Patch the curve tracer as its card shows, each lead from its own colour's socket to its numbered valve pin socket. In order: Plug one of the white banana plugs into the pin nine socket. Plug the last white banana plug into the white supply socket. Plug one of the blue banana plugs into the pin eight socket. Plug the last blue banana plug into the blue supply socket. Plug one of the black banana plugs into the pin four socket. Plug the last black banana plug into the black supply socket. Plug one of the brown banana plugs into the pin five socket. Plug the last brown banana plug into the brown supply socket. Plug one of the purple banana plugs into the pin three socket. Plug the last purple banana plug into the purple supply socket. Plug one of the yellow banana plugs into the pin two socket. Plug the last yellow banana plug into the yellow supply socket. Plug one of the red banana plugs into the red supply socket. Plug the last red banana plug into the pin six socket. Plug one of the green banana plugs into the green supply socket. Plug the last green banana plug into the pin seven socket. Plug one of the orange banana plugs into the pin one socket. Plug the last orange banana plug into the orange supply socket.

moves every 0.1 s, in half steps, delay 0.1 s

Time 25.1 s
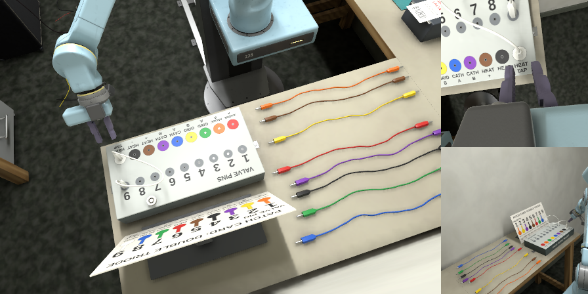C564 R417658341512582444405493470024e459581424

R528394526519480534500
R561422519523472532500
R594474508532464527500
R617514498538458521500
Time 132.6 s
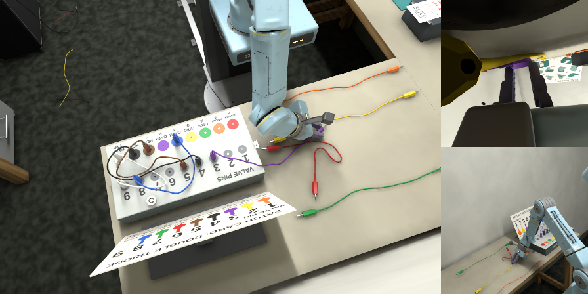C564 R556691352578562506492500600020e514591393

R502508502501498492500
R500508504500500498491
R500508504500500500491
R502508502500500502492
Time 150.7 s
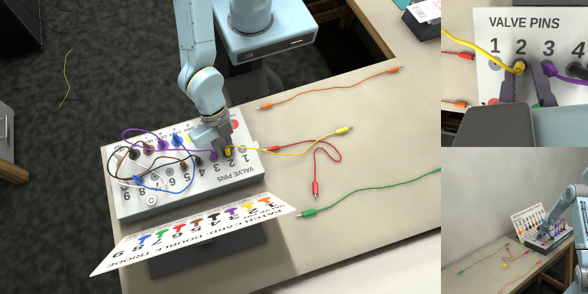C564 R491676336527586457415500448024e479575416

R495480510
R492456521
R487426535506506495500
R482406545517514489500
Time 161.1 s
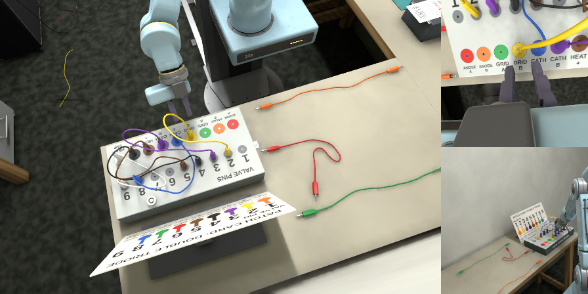C564 R464659356516585450408495462024e485563432

R503376530507472531500
R532386525513466535500
R571418512521460536500
R604468499531454535500
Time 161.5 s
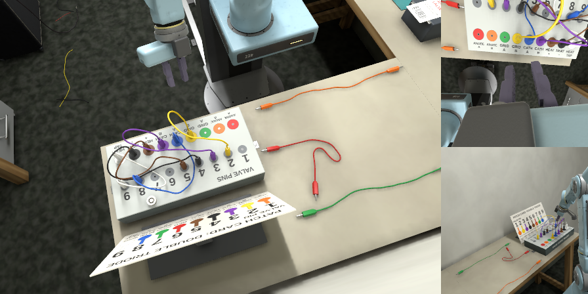C564 R468633363505591458422478442024e499555448

R623508488539452537500
R630528485541452544500
R624542482540452550500
R610556479536456555500
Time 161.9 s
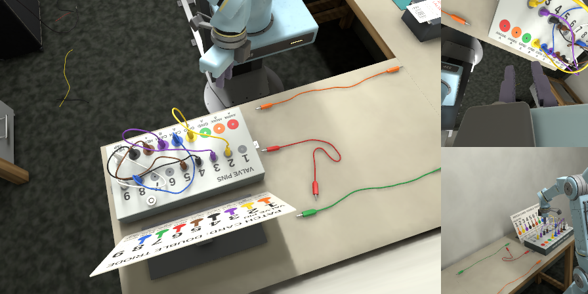C564 R495635360486598484455480413024e507555445

R598570476531460561500
R589582471527464566500
R575590470520466568500
R565596469514466569500
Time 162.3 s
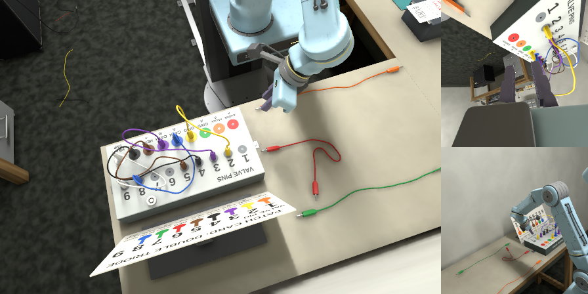C564 R515651355446584496490488401024e522563426

R552602472511468565500
R540608475509472555500
R521596484507480537500
R505576492505492516500
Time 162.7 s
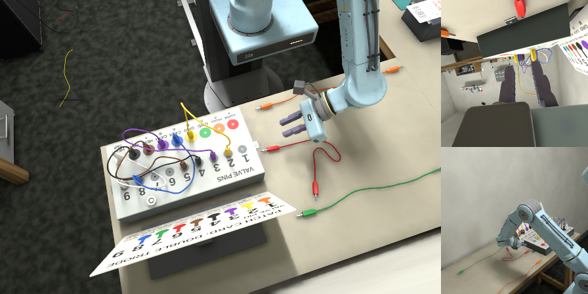C564 R526674349416553486515498401024e547583408

R494546498502498504500
R494520499
hold
R500500500
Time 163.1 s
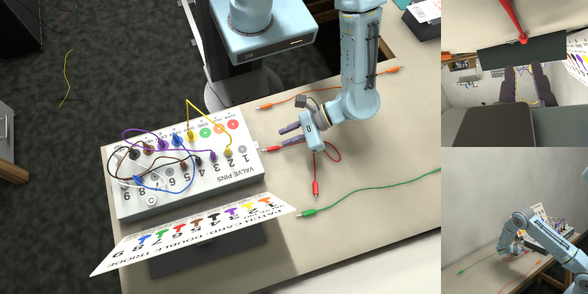C564 R526682348415550485517500401024e552592403

hold
R500500500
hold
hold
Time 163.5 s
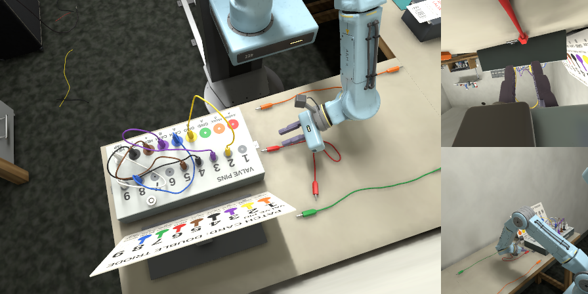C564 R526682348415550485517500401024e552592403

hold
hold
hold
hold
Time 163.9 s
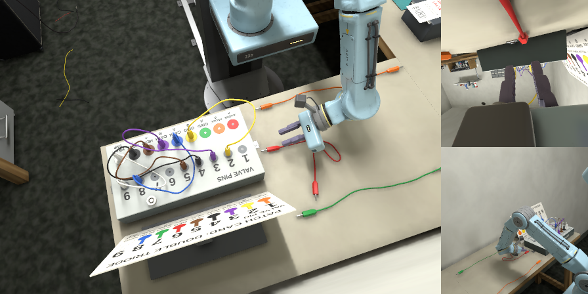C564 R526682348415550485517500401024e552592403

hold
hold
hold
hold
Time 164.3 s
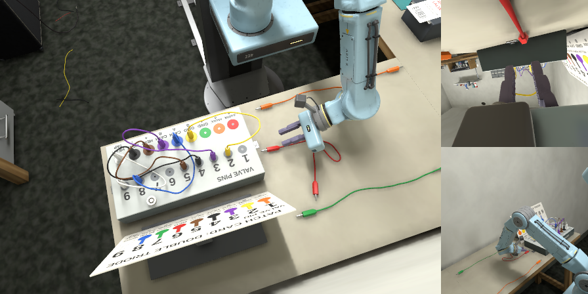C564 R526682348415550485517500401024e552592403

hold
R487510493
R473524486500498500500
R469536481
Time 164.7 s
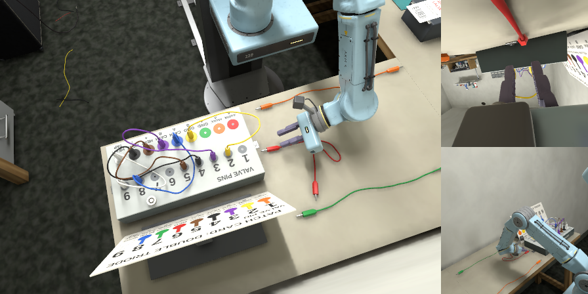C564 R524683347415550485517500401024e552593402

R475542486500498500500
R485536493500498500500
R494526498500498500494
R502514496
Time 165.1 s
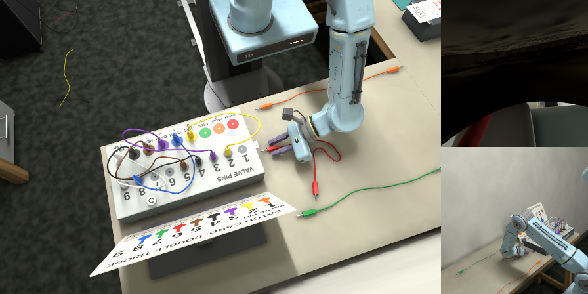C564 R519691345415550484519500402024e551598397

R502506494
R502506494500500500483
hold
R502506496500498498500
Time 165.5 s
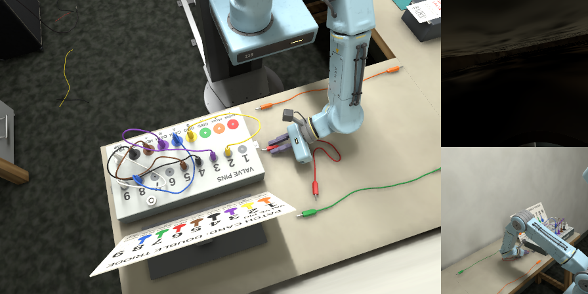C564 R520692344414549484518500402014e551599396

hold
hold
hold
R502484496500500496500
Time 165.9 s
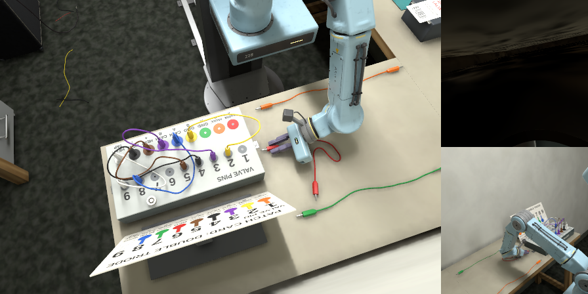C564 R520692344415549484518500402014e551599396

R502460496503504490500
R498442502514518477500
R498440504525530464500
R496438506530540454500
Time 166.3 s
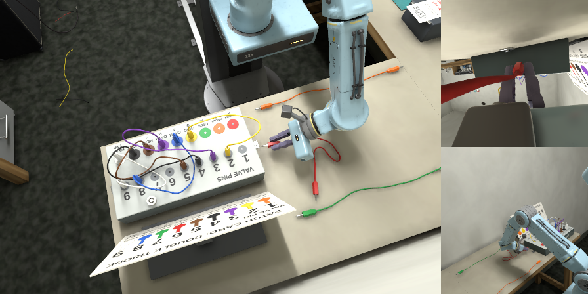C564 R520683344420560495510505401014e546593399

R495440510530544450500
R491438511522546448500
R489434513512548447500
R487432517500550448500
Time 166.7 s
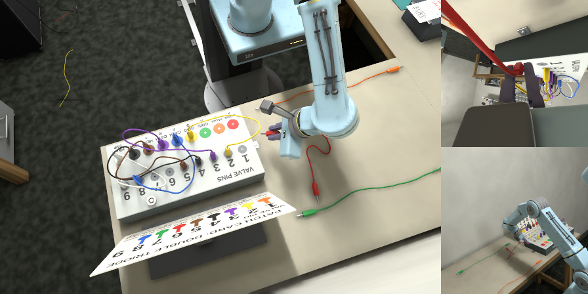C564 R518669346452582529484524404014e529586399

R484432519488552449500
R478434522474550454500
R472444524463548459500
R466464527457548464500
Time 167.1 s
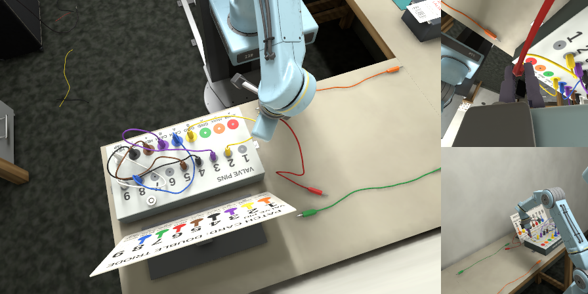C564 R514656351495596527459523412014e512574408

R457482531453548468500
R457504531454544472500
R462520527456540476500
R466526519463534481500
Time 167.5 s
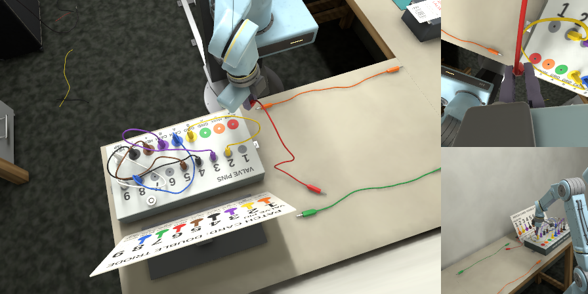C564 R505654357521597490434507425014e502562429

R473524516469528485500
R477524512475524488500
R479522512477522488500
R473532512481520488500
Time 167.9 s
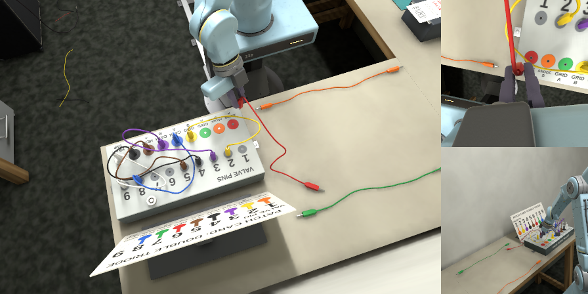C564 R499659361527589464421500439014e497559438

R463556507491514493500
R466562495498508496500
R494536477
R514510471
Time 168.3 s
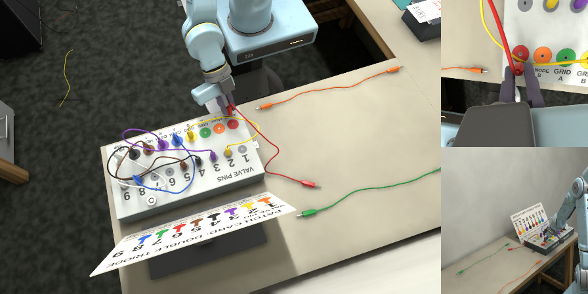C564 R493670361528586457415501447014e486562435

R514500481
hold
hold
hold
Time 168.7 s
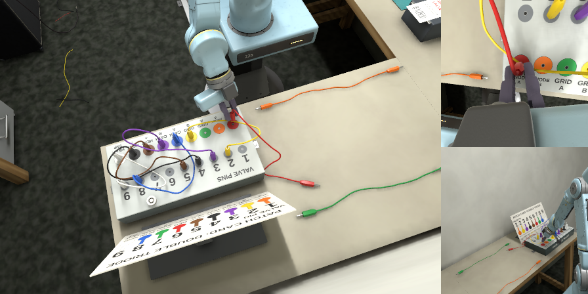C564 R495670358528586456415500447014e486564431

R498502498
R496506498
R498512500
R500518500
R500522500
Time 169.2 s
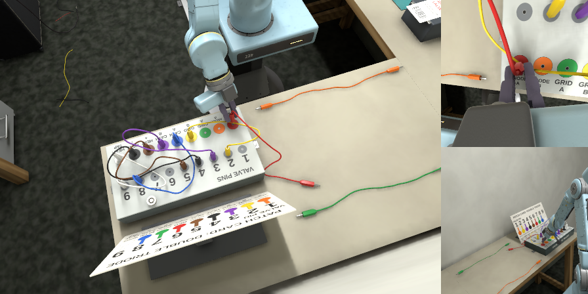C564 R495672358528586457415500447014e484564431

R500524500
R502528498502500500500
R502530496504500500500
R502528496
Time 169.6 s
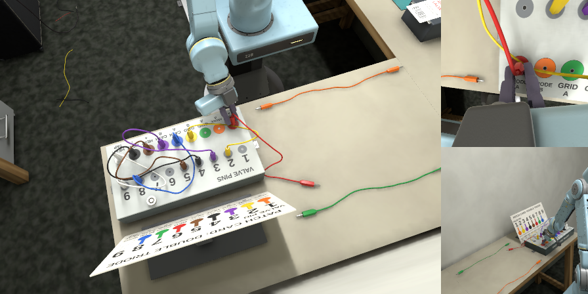C564 R495675357528586456415500447014e481567428

hold
hold
R500510500502500500500
R500500502500500500500
R498498502
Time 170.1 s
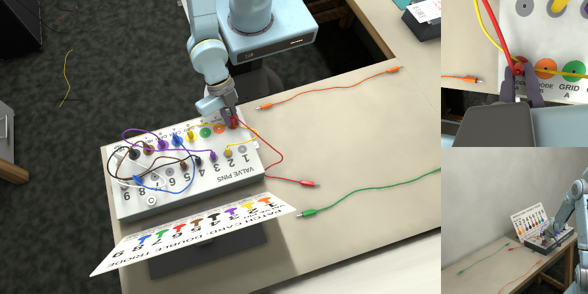C564 R495676357527586457416500446014e480567428

hold
hold
R498498502500500500510
hold
hold
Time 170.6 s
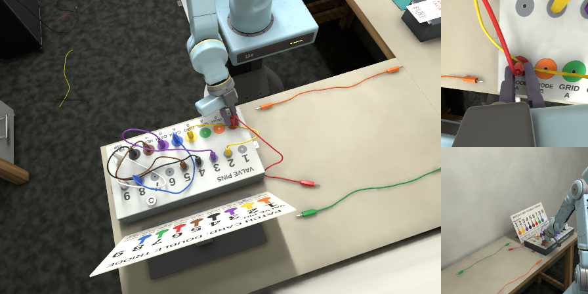C564 R495676357528586457416500446016e480567428

R498500500
R498488506
R495468516
R494442522500510496500
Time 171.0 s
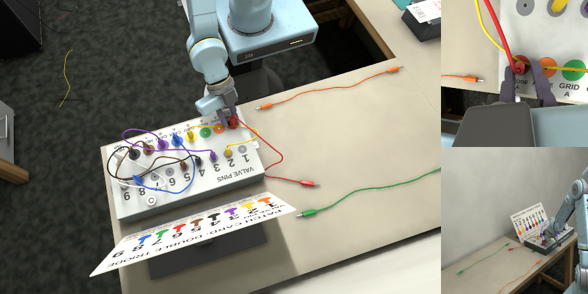C564 R495675358528586457416500446024e481566429

R496422520501524490500
R510418505504538478500
R532434483511548463500
R545450462518550453500
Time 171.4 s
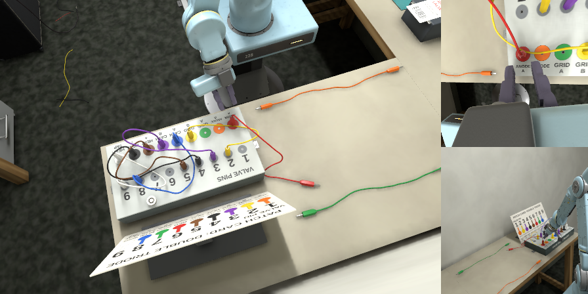C564 R495660362527584453408508462024e491558441

R550460454520550450500
R550468454522548450500
R550474450526548448500
R550484450528548448503
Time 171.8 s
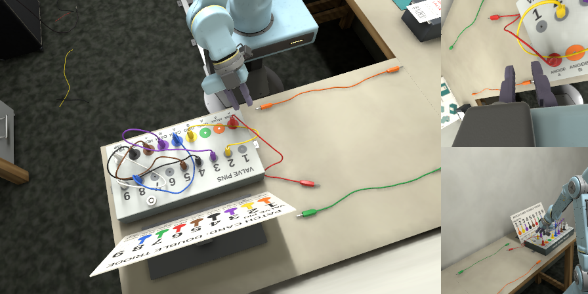C564 R505651352539578452411545501024e496558438

R548492450530548450500
R547500448534546453500
R543508447536546453500
R538518451538546455505
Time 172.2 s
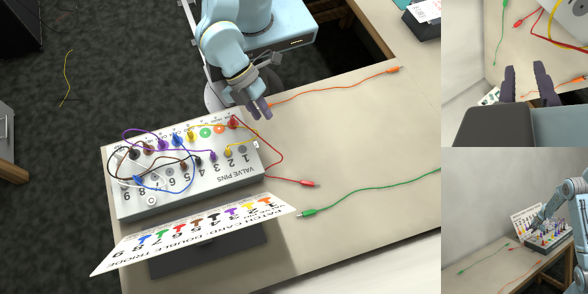C564 R516648341550573453440568542027e497562429

R534526453540548457500
R530532456540548459500
R528538458540548459500
R526540458540548459504
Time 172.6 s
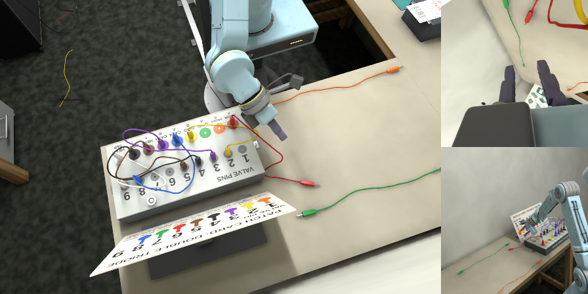C564 R523654331557568454485563576032e499568418

R525544460541550461500
R523546462541550463500
R521548466539550463500
R521556468539548465500
